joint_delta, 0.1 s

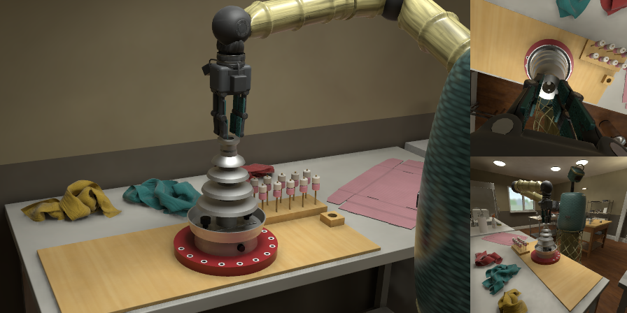R joints 118 38 71 110 110 82 -84, 676 -85 325, 0 0 -100, -48 -88 0, 28. Torso joints 775. Base. Camera -53 1019 715, 51 -79 -33, -84 -55 3

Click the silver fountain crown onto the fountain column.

R498499499500498498501500 B500500500
